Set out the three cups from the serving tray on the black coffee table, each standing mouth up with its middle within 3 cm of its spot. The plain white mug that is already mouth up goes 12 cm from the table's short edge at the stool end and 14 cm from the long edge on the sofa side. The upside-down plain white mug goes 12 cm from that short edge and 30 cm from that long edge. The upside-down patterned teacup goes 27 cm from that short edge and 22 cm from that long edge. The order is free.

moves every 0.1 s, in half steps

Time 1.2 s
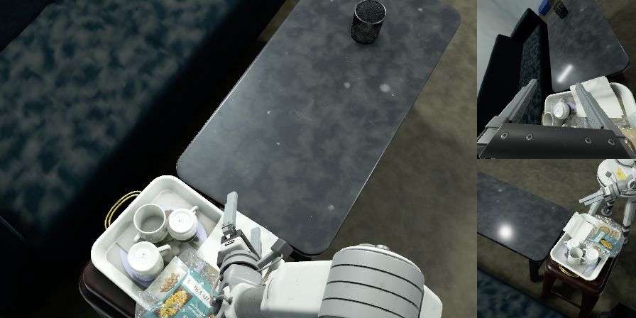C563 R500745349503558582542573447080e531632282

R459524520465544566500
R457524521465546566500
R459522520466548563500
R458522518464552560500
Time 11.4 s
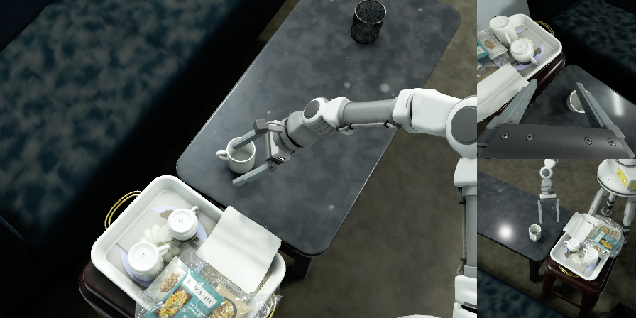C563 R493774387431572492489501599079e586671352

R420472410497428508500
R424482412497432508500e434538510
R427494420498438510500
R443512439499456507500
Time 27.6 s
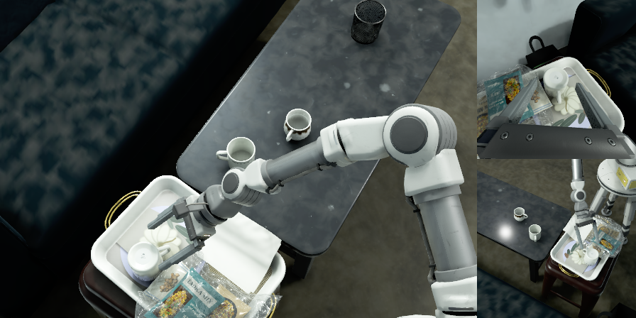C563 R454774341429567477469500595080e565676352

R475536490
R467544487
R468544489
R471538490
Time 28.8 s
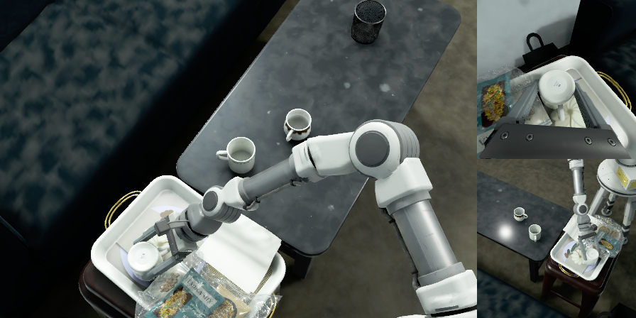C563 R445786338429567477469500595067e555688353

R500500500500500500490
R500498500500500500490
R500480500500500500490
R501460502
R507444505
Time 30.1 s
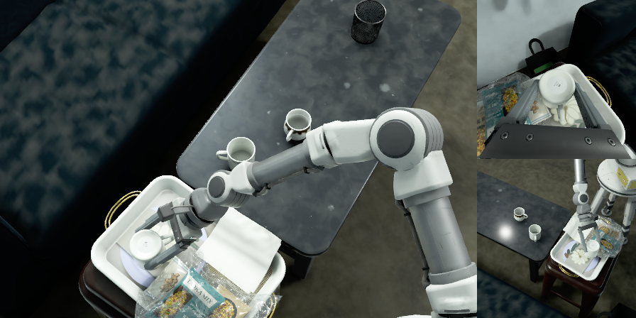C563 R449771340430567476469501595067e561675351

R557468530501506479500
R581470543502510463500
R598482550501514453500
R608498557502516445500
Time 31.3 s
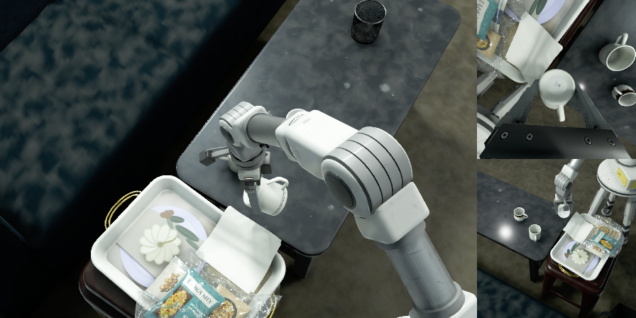C563 R511772370519598488509510599067e536653326

R589562541502516441500
R570578530503516443500
R549590518503514447500
R535588512503512456500
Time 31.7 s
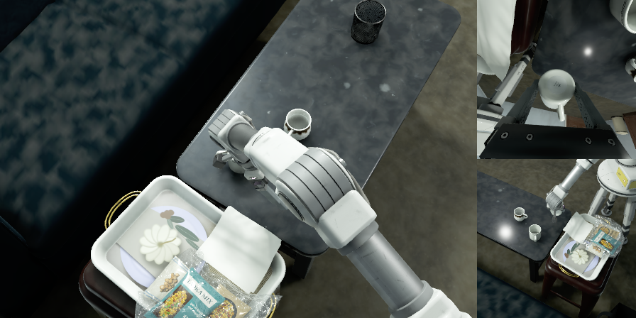C563 R526787377553583484524503597067e524677331

R521582507501508470500
R516572506501504484500
R508554503
R503540501
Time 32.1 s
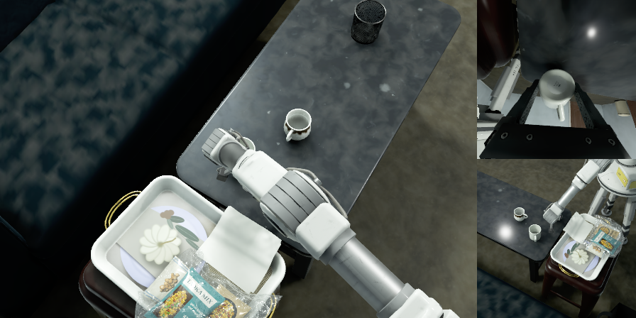C563 R530802378565574482528499596067e520698333

R501524502
R500514500500500500510
R500506500500500500506
hold
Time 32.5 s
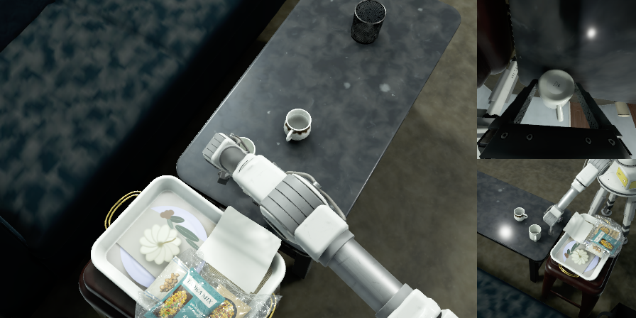C563 R530806378565574483528498596076e520701334

hold
R500500500501500502500
R500498500502500508500
R500498500504500518500
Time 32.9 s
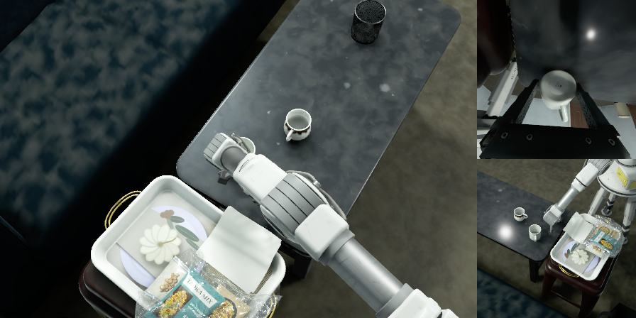C563 R530806378563576483528498596073e521699334

R500502500508500534500
R500504500512500548500
R502504499515500557500
R501502497515500564500e591394531
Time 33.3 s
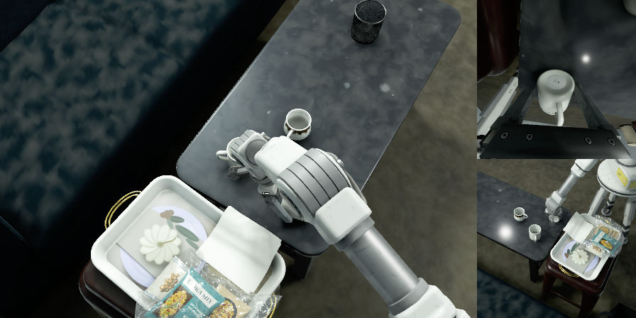C563 R530807378536593490528500596073e528680336

R500500500515500564500
R498500501517500563500
R498502501516500561500
R500500500515500557500
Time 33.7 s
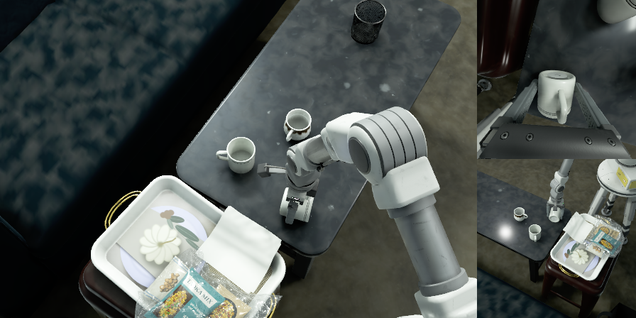C563 R530807377492600502528500596073e554666345

R500500500516500555500
R500498500516500555500
R498498501514500556500
R499498503514500556500
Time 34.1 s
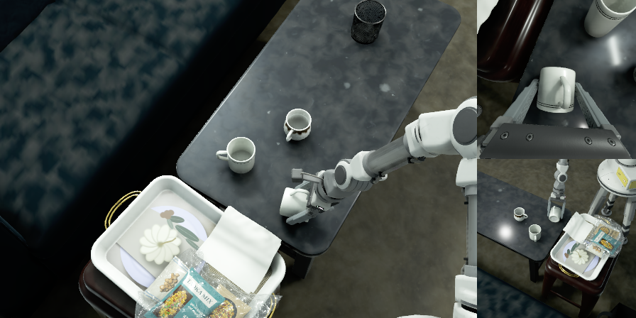C563 R530806377456589512527500596073e595675352

R499496503514500551500
R500494504511502541500
R499496503508500525500
R500500500503500512500
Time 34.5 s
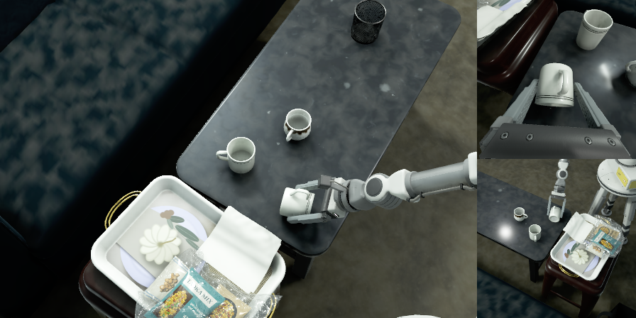C563 R530805378433572519528500596073e627696346

hold
R500502500
hold
R500502500500500500460
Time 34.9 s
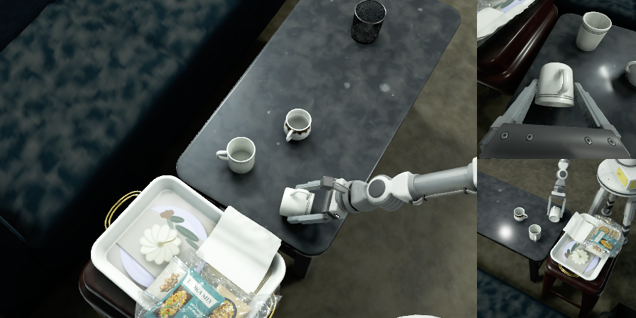C563 R530805378432571520528500596073e629698345

R500500500500500500460
R500500500500500500460
R500500500500500500490
R500500500500500500490
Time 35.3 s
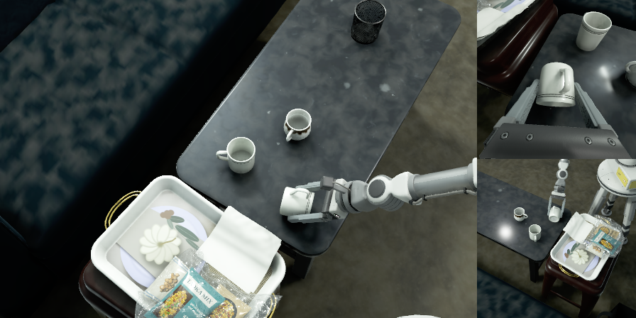C563 R530805378432571520528500596068e629699345

R500488500501498497490
R500474500505492493500
R501468502512482483500
R504470503519474475500
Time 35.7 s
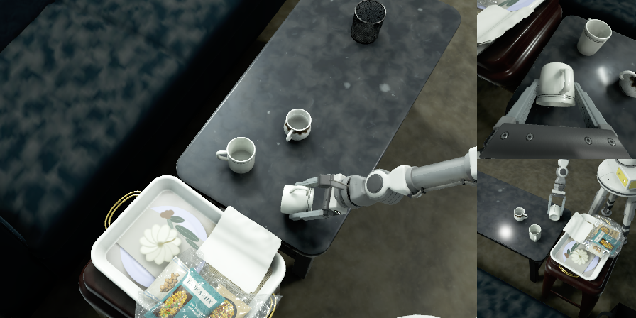C563 R530801378437575518519492598068e625690347

R503472505522472472500
R500474509522472472500
R498480510516478479500
R499484507509486487500
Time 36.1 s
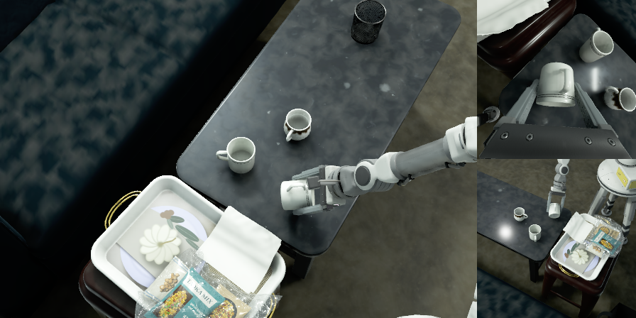C563 R530796380447583519499477597068e608673349

R499490503504494494500
hold
R500500500
hold
hold
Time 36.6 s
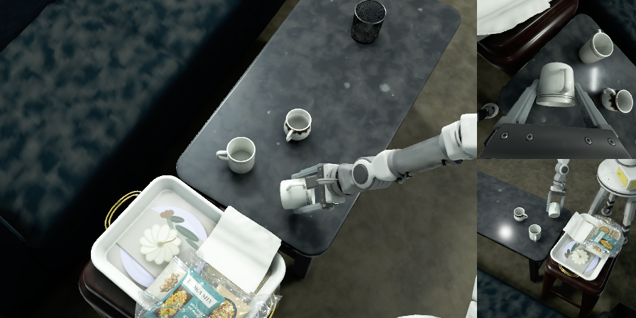C563 R530795380448584518497477597068e606670348

R500496504504494494500
R499494507509486487500
R498494510519476475500
R502496513526466467500
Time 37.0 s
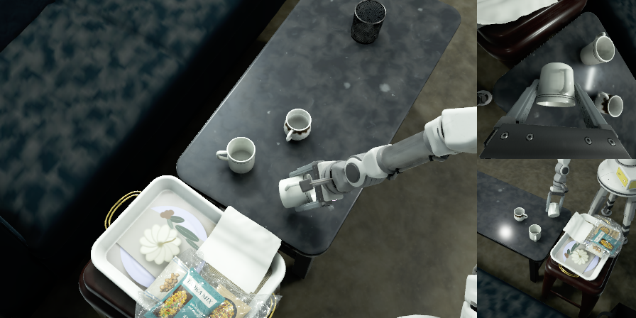C563 R530794381457588521481469593068e596665348

R499496516530460461500
R501498520531458458500
R499498521532458456500
R501498520532458456500
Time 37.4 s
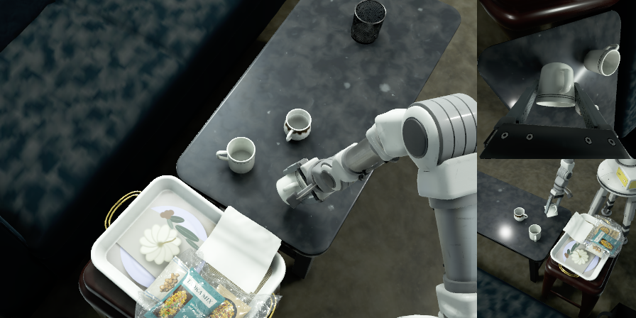C563 R530794385476592530444462573068e566656342

R499500521533458457500
R499504521533458457500
R500508518533458457500
R501508515534458457500
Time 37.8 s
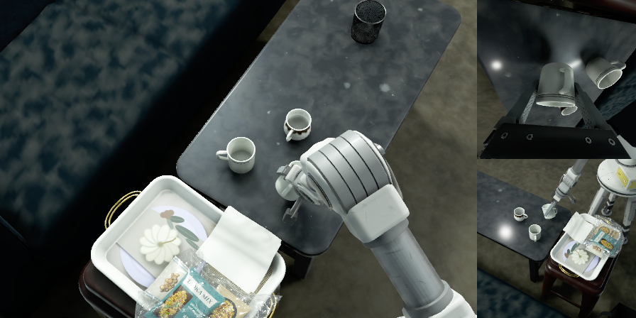C563 R530795389492588546415470543068e534659329

R504510513534458457500e353580403
R503512512534456455500e364598395
R503516510533458457500e385614396
R502520508530462461500e408622402
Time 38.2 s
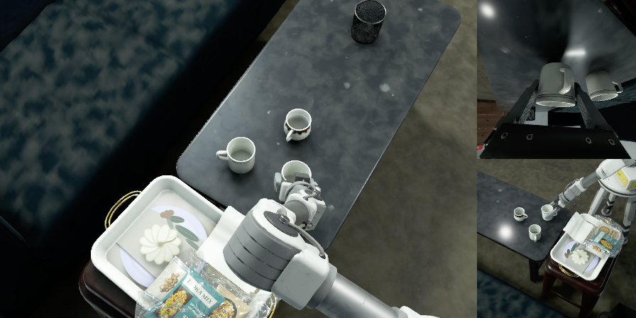C563 R530798391500577564401493509068e507677309

R503526505519476475500e445598438
R501532502
R502528499
R502518499
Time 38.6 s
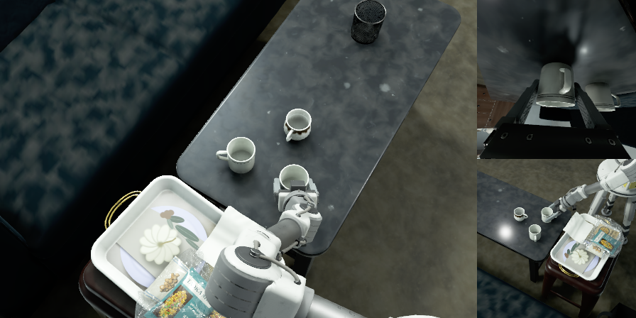C563 R530804392501573569400500502067e499692302

hold
hold
hold
R502500499500500500512
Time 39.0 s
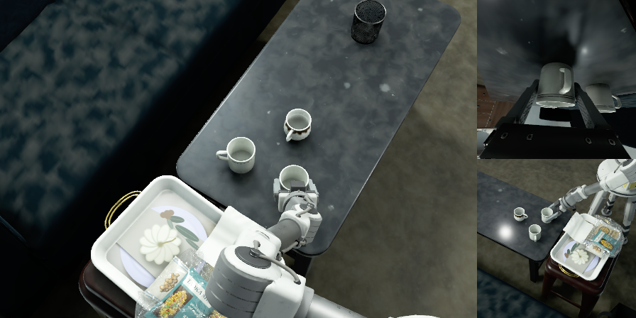C563 R530804392501573569400500502069e499693302

hold
hold
hold
R498490492
R499468480
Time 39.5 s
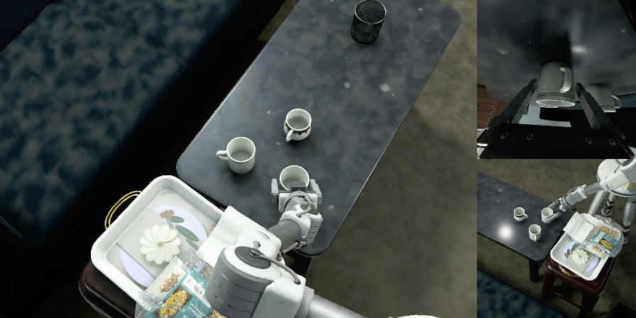C563 R530804391501573569400500502080e499692301

R499442462
R500422449
R499410438e504412431
R499408434
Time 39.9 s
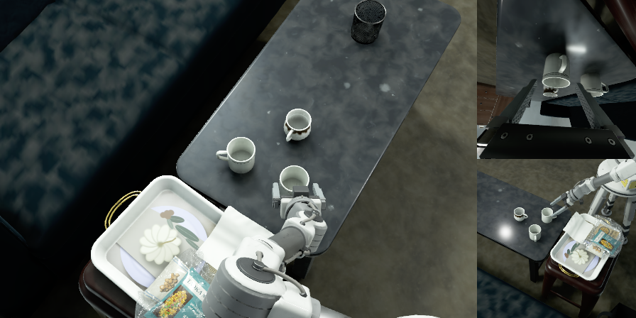C563 R530788381501573569400500502080e500676291

R499422443
R500444460
R501470479
R501488493
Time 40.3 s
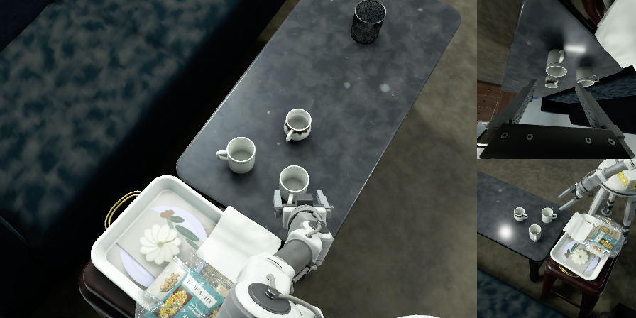C563 R530776372501573569400500502080e503664281

hold
hold
hold
hold
